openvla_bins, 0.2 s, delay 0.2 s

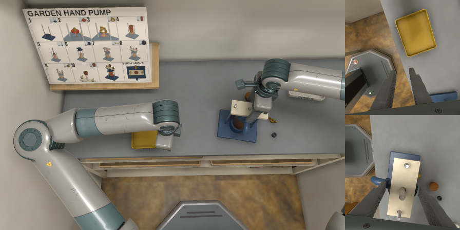R 289 -23 971, 0 35 94, 16 -92 35, 76. L -18 91 934, 0 35 94, 16 -92 35, 31. Base. Camera 1916, 0 -35 -94

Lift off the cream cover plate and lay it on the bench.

128 128 129 128 128 128 88 128 128 128 128 128 128 62 128 128 128
